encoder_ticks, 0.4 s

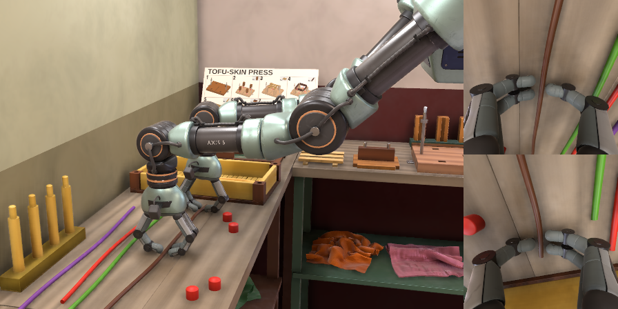R joints 34 -13 52 -11 -83 18, 591 -112 798, 6 1 -100, 98 -18 5, 14, tips 0 -16 128, 12 14 130, -12 15 130. L joints 38 -10 45 -8 -85 -169, 593 135 798, -2 0 -100, 100 6 -2, 14, tips 0 16 128, 12 -15 130, -12 -16 130. Torso joints 775. Base. Camera 228 1105 1278, 22 -94 -26, -97 -23 0
2429,1896,2644,1922,1100,2256,14,0,-16,128,12,14,130,-12,15,130,2485,1930,2562,1958,1078,124,14,0,16,128,12,-15,130,-12,-16,130,775,0,0,2048

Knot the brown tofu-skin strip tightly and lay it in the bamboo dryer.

2432,1898,2634,1924,1106,2255,3,0,-12,129,12,6,131,-12,8,130,2487,1930,2549,1959,1083,126,4,0,13,130,12,-8,130,-12,-8,130,774,0,0,2048
